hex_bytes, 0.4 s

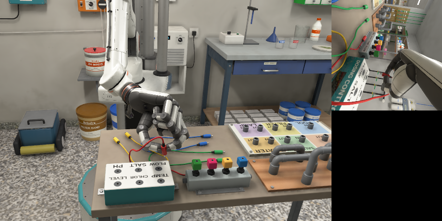R 11 413 615, 8 45 -89, 98 -18 -1, 0, tips 24 52 154, 26 78 156, 9 64 89, -14 61 79, -31 59 72. Base. Camera 547, 1 43 90, 100 -3 0

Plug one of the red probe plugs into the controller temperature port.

89C79798470768F61EFFF800800800800800800800800800800800800800800800800800800
